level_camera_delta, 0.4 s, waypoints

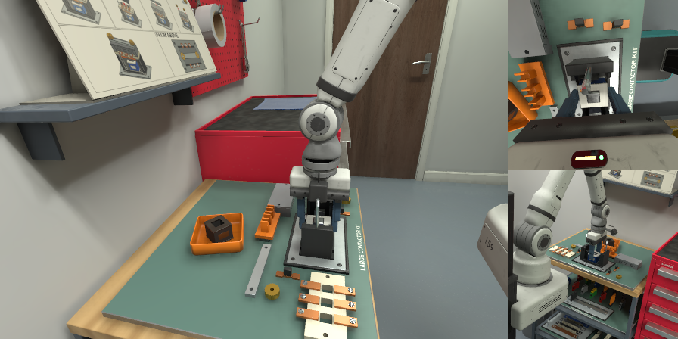R 111 343 478, 0 100 0, 96 0 -27, 56. Base. Camera 1199, -3 40 92, 100 7 0

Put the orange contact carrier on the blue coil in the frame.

R500496500500501500510
